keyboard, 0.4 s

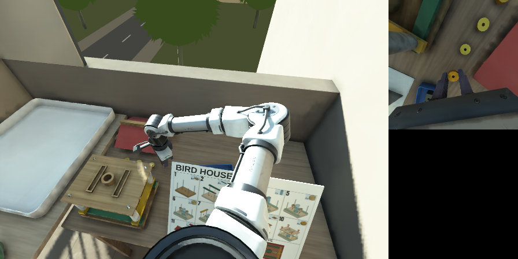R -133 667 432, 0 100 1, -56 -1 83, 25. Base. Camera 718, 0 73 68, 100 0 0

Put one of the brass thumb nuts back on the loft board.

> a6 r84 s15 q17 x8
